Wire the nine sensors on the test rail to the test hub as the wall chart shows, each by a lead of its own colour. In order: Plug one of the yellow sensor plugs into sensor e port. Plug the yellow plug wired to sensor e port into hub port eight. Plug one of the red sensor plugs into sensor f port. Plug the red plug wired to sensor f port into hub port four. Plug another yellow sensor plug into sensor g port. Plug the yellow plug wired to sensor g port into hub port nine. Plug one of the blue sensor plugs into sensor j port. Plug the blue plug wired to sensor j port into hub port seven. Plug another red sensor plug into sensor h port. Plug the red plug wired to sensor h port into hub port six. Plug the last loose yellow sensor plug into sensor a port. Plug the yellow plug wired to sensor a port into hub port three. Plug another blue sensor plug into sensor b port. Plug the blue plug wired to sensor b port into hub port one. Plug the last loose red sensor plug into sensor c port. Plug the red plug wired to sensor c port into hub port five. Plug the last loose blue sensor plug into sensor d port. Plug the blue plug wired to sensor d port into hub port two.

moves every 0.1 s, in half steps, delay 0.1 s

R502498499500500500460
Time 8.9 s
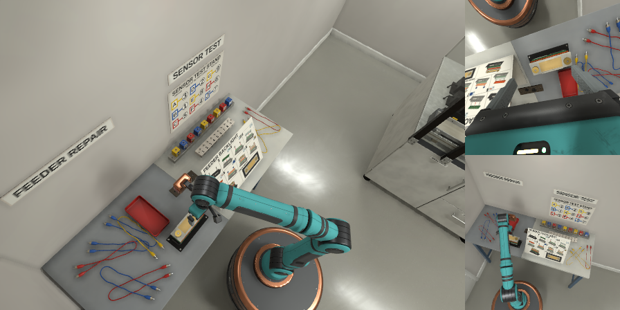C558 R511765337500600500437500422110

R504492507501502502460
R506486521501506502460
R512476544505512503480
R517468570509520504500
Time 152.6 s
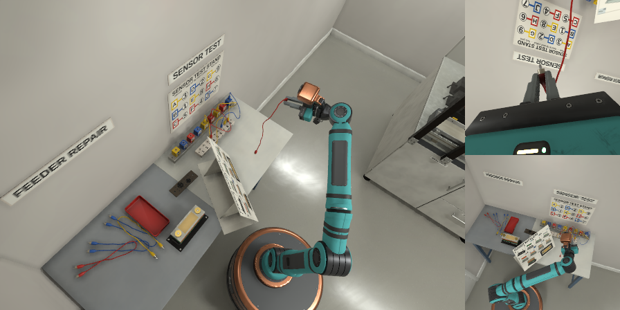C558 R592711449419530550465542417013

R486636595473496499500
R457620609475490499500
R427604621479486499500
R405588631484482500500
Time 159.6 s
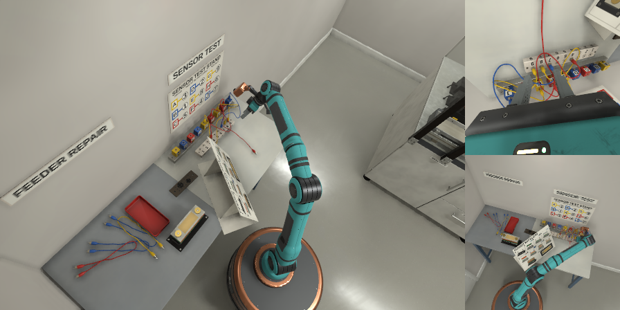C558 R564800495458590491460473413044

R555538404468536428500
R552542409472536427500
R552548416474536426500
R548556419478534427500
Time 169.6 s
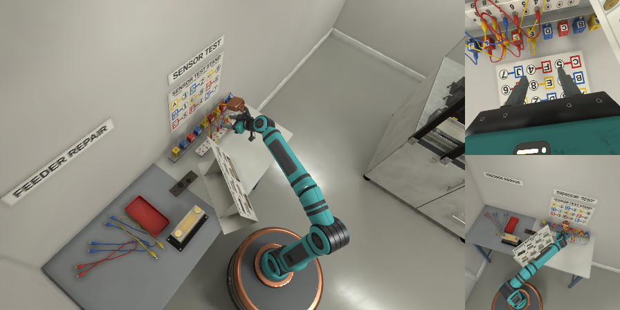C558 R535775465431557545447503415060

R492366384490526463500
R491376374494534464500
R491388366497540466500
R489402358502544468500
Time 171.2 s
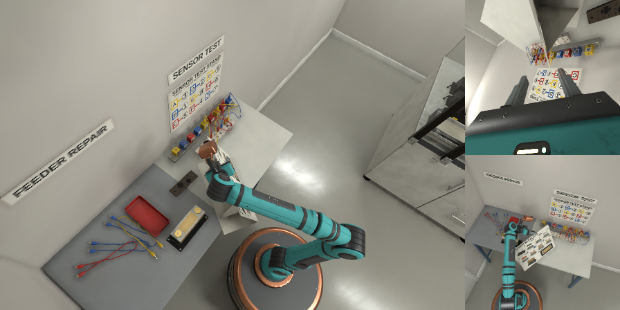C558 R528761392506562579418547469060

R506530490
hold
hold
hold
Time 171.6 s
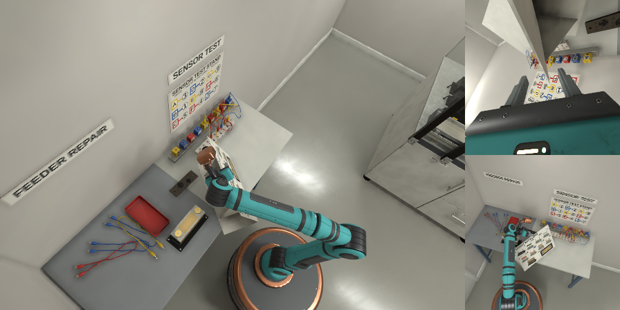C558 R528766391507562578419550468060

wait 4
R504500501
hold
hold
hold
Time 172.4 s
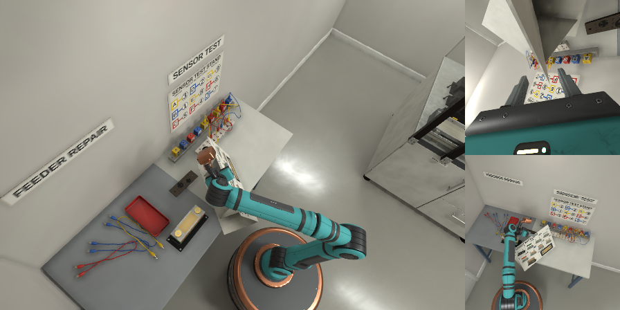C558 R528767391507562578419549468060

hold
R506506500
R511514503500500500485
R516526506
R521530507500500500486
R521532507
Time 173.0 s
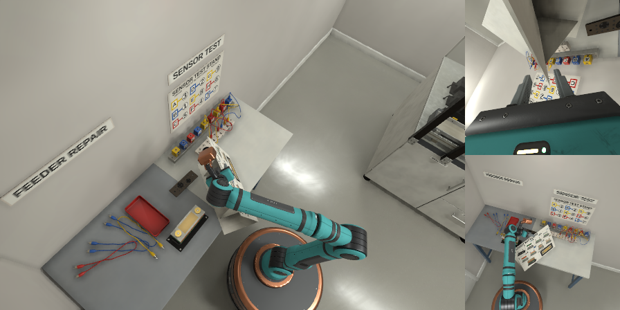C558 R529769391507562578419550468045

R518528505
R513518503
hold
hold
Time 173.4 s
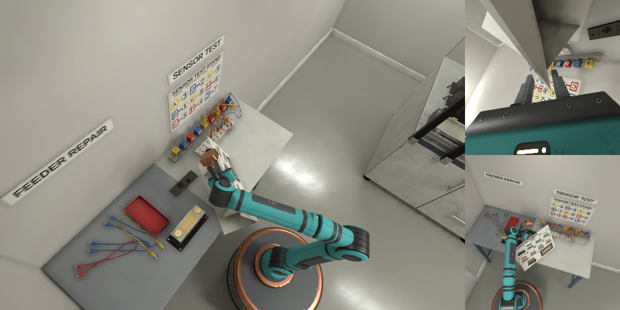C558 R532773392507562578419550468035

R502500499500500500487
hold
R502500499
hold
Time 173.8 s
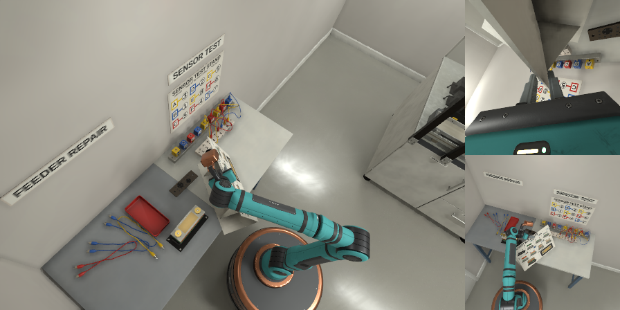C558 R532774392507562578419550468022

R504498499500500500478
hold
hold
hold
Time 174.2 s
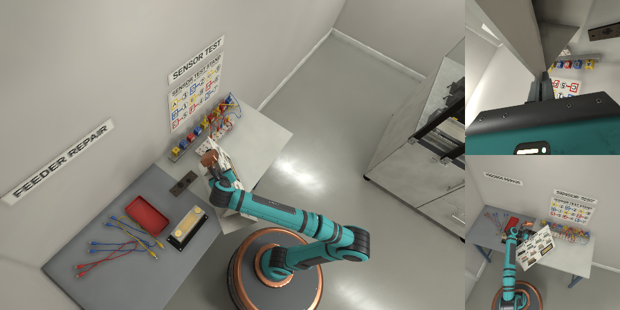C558 R532774393507562578420550468003

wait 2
R503488497
R507476496
R519464493
R535456493
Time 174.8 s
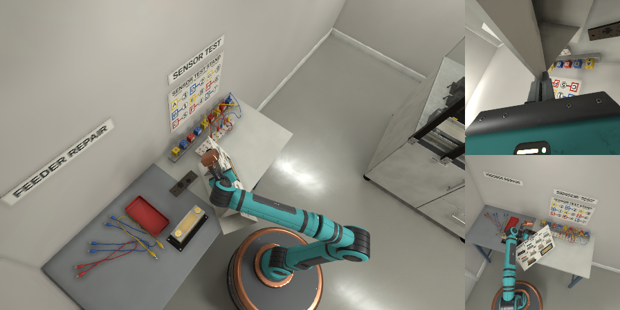C558 R533773392507563578419549467003

R560460500
R580470514502502499500
R597482536502504499500
R607490558502506499500
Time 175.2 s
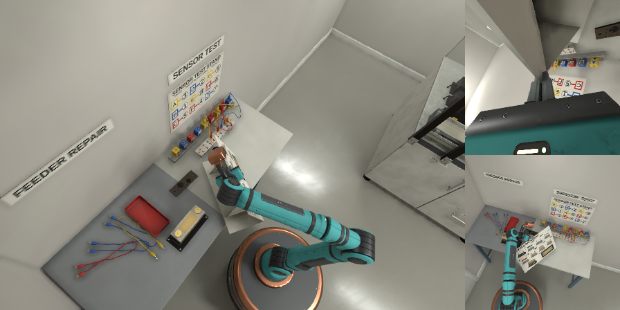C558 R539768392507563578419549467003

R608496579499506498500
R606496594499506498500
R600498603499508498500
R594496609
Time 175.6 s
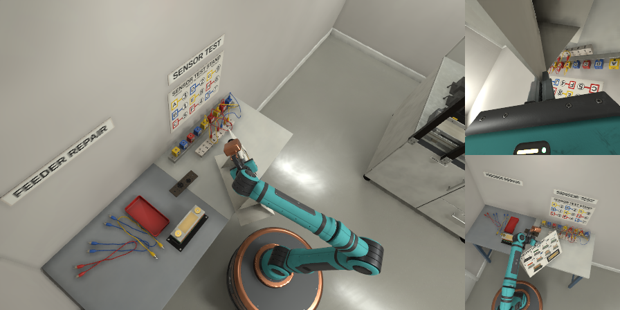C558 R557767404509563577419549470003

R589496615502508499500
R588496617502508499500
R584496620501508498500
R582496621501508498500
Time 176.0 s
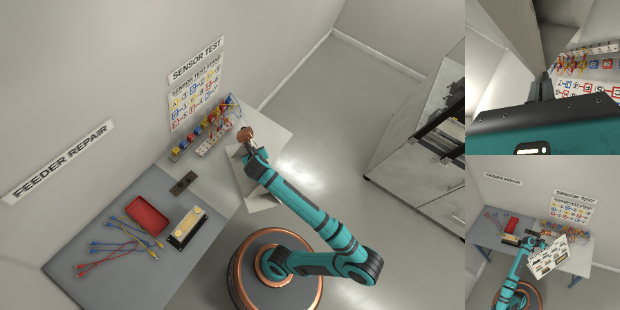C558 R570767422512563577417549473003

R579496624
R577494624501506498500
R576494627499506498500
R572494628499508498500
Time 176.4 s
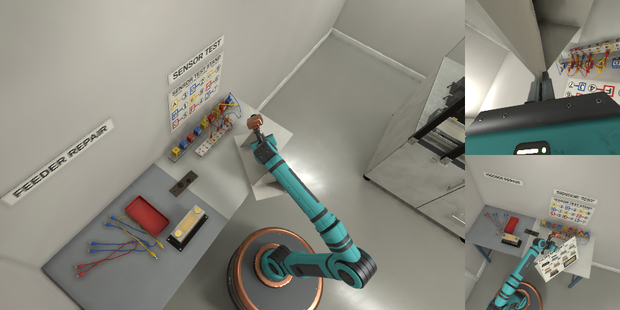C558 R582767440514562577417549475003

R568494631
R566494631
R563492632
R559494633
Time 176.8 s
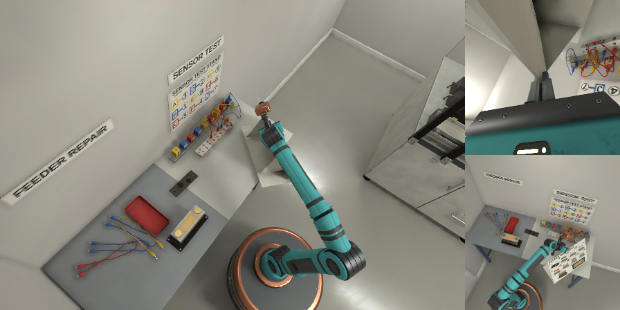C558 R592767460516563576416549477003

R553496635
R549498634
R540504626
R533510615
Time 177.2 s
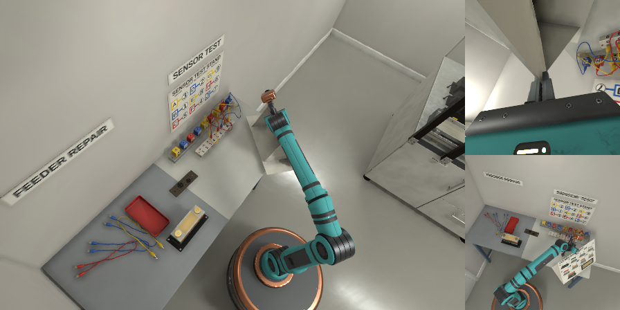C558 R600767480516563576416549477003

R523520593
R515528571
R507528542
R504526522
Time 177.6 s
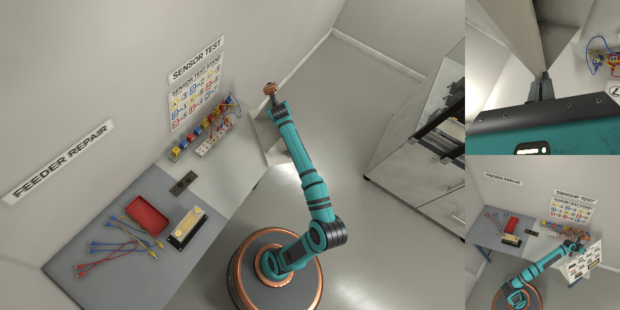C558 R603770494516563576416549478003

R502520508
R501514502
hold
hold
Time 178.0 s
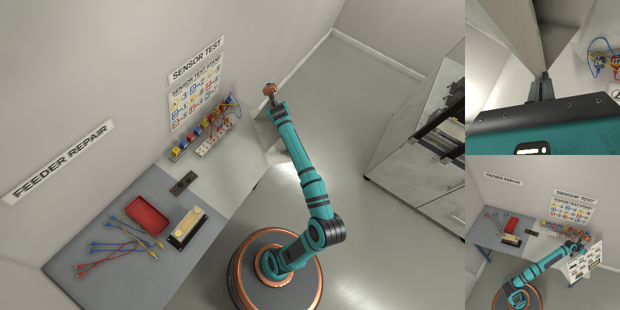C558 R604774497517563576416549478003

hold
hold
R501498498500500500537
hold
hold
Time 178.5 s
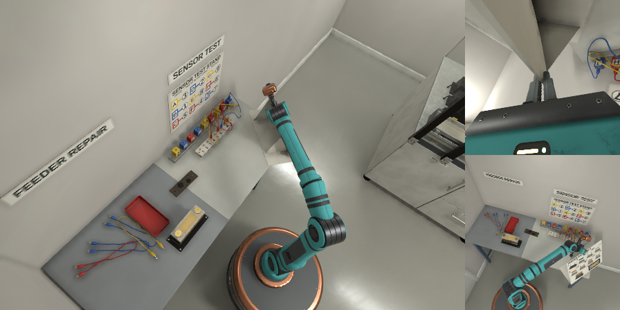C558 R604774497517563576416550478017

hold
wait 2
R495488495
R488472493
R475452484
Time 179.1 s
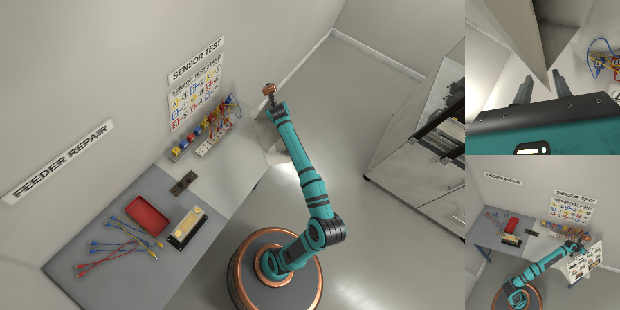C558 R603774497517563576416550478040

R462434475
R446436454
R430448434498498501500
R415474407494496502504
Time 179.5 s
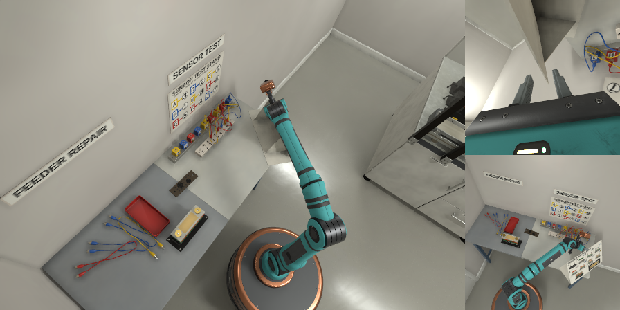C558 R598766493517563576416550478040

R401498386488494503500
R392518368483490505500
R386534361478488504500
R382542356472484505500
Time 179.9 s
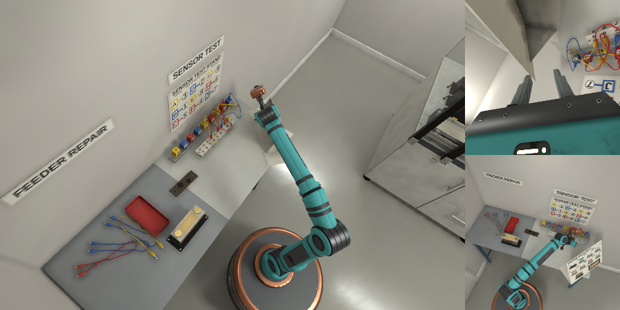C558 R583765477514567573417548472044

R382546354470484504500
R384548353466482503500
R384548353466482503500
R383550351463482502500
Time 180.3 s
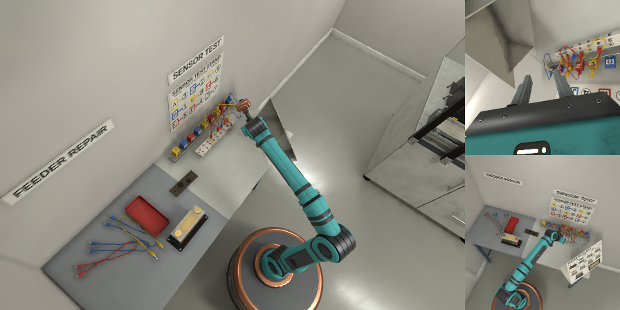C558 R565772456507577563419541459044

R383552351463484502500
R385550351463484500500
R385550351465486499500
R386548353465486499500
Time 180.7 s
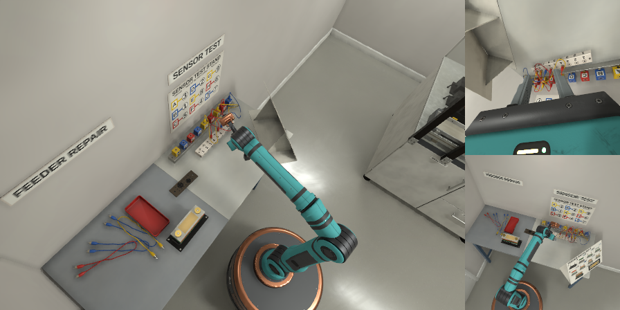C558 R550779437503586551422534447044

R385548351464486497500
R388548352466486497500
R388548352465486495500
R388548352465488495500
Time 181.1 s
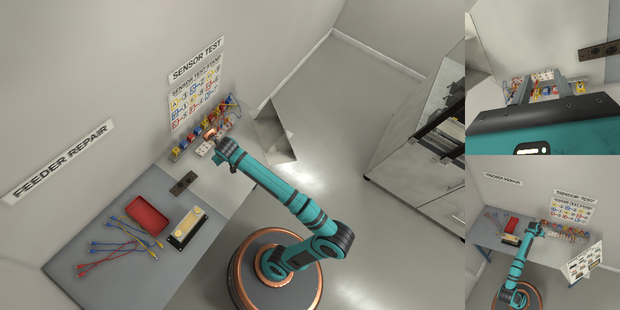C558 R530787412501594534427524436044

R387546350465488493500
R388546352466490490500
R390546352466490490500
R390546352468490488500
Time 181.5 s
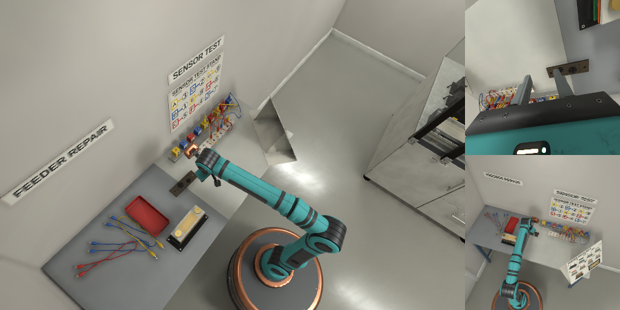C558 R513794390504598518432516428044

R390546352468490488500
R390546352470492487500
R390546354469492486500
R392546353471494485500
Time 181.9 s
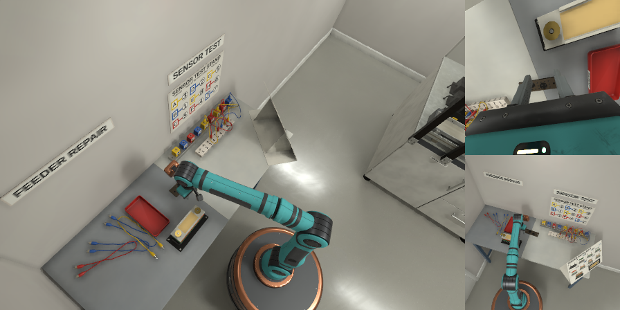C558 R496801369510599503437509423044

R393546355471494485500
R393550355475494486500
R395554356478494487500
R399560364483496490500
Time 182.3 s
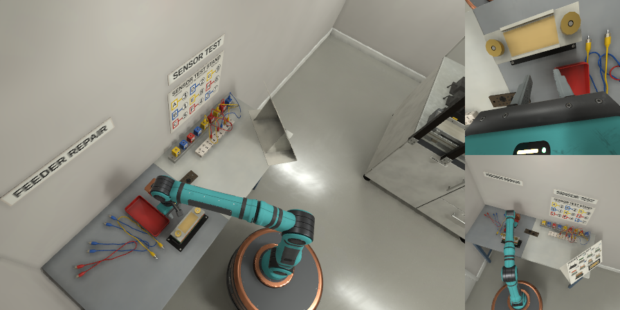C558 R480808347518598491440503420044

R410566373488498493500
R428568393491500496500
R449570417493500498500
R468562444
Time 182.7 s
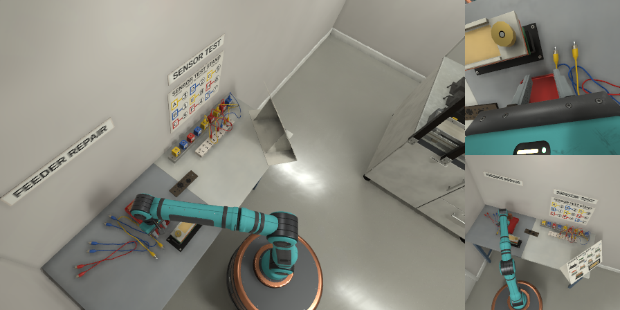C558 R466818329522596485441501419044

R485548467
R495532483
R500516492
hold
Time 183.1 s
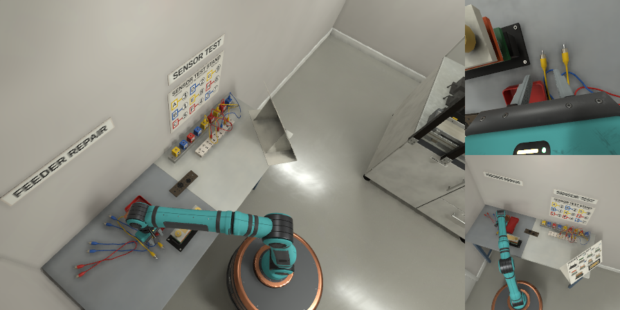C558 R463826323523596484441500419044

hold
hold
hold
R512510491500512500483
R520524482500520500500
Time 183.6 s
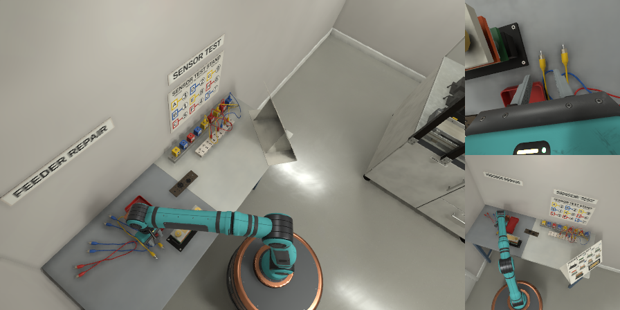C558 R463827323522596484441500419044

R527534476500520500500
R528536474
R525534479
R519530485
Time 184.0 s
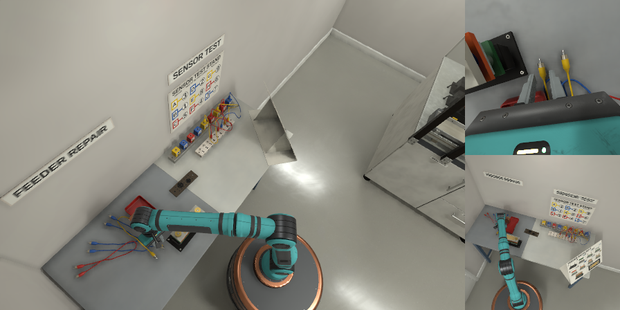C558 R466832319521596482434500425027

R514522492
R507516496
hold
R504504499500502500473
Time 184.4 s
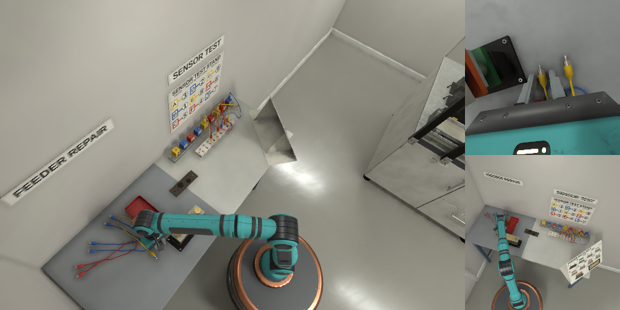C558 R468835318521596481434500425027

hold
hold
R502500501
R502496501
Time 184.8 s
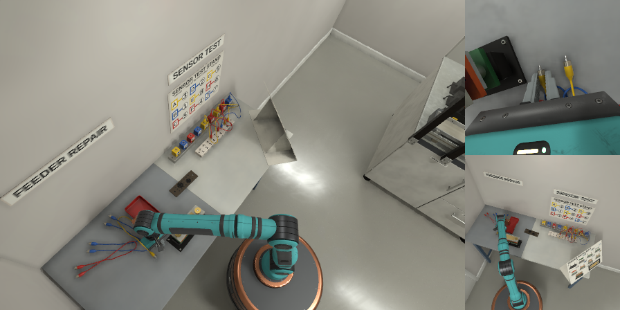C558 R468836318521596481433500426013

R502480501
R502458501500498500500
R503424503501492502500
R501396504503486503500
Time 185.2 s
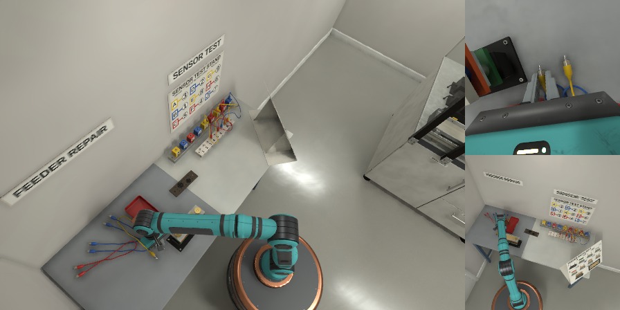C558 R468834318521596481433500426013

R498366507507480511500
R494348510513476519500
R491334513523472533500
R488330516528470544500
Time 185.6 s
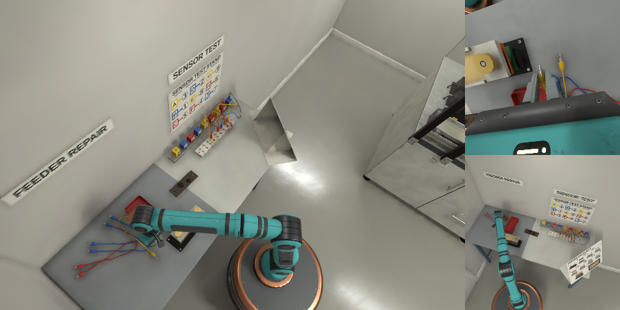C558 R467814319517598487441500419013

R484328517533470553500
R480328520533470560500
R477328521531472562500
R475326521530474564500
